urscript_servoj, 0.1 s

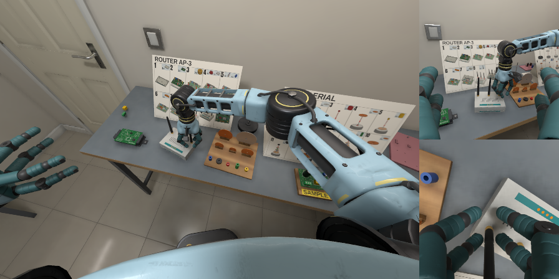R joints 82 3 -101 60 -88 78 154, 505 18 919, -8 1 -100, 12 99 0, 15, tips 19 -16 131, 19 16 131, -19 16 131, -19 -15 131. L joints -28 16 59 140 -64 77 -135, 340 303 1180, 71 -70 -7, -70 -71 7, 112, tips 19 66 131, 19 -66 131, -19 -66 131, -19 66 131. Torso joints 769. Base. Camera 125 -9 1459, 57 -8 -81, -14 -99 0
servoj([1.4255, 0.0523, -1.7554, 1.0557, -1.5321, 1.3613, 2.6954]) # right
rq_move(220) # right
set_thumb([0.019, -0.016, 0.131]) # right
set_index([0.019, 0.016, 0.131]) # right
set_middle([-0.019, 0.016, 0.131]) # right
set_ring([-0.019, -0.015, 0.131]) # right
servoj([-0.4833, 0.2737, 1.0319, 2.4375, -1.1174, 1.3470, -2.3505]) # left
rq_move(0) # left
set_thumb([0.019, 0.066, 0.131]) # left
set_index([0.019, -0.066, 0.131]) # left
set_middle([-0.019, -0.066, 0.131]) # left
set_ring([-0.019, 0.066, 0.131]) # left
set_torso([0.769])
set_base([0.000, 0.000, 0.0000])

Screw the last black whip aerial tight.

servoj([1.4314, 0.0531, -1.7637, 1.0591, -1.5414, 1.3838, 2.3003]) # right
rq_move(222) # right
set_thumb([0.019, -0.015, 0.131]) # right
servoj([-0.4842, 0.2722, 1.0336, 2.4388, -1.1162, 1.3478, -2.3509]) # left
set_base([0.000, 0.000, -0.0001])
